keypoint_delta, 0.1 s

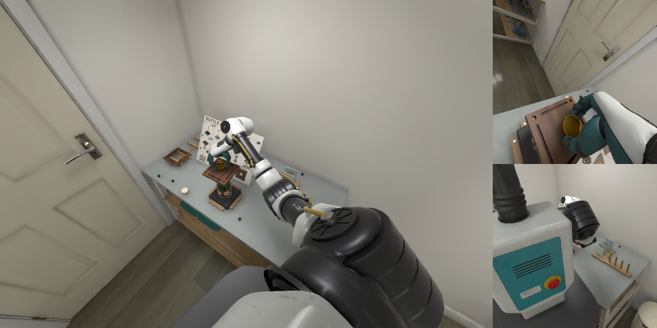R -119 583 553, 0 100 0, -100 0 -2, 38, tips 15 20 124, 24 73 125, 6 73 125, -10 41 58, -21 40 53. Base. Head -41 46. Camera 1559, 0 72 69, 100 0 0

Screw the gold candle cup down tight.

R500500499483500485518500518t503526493i498485496m500487496r499501498l500501499 B500500500
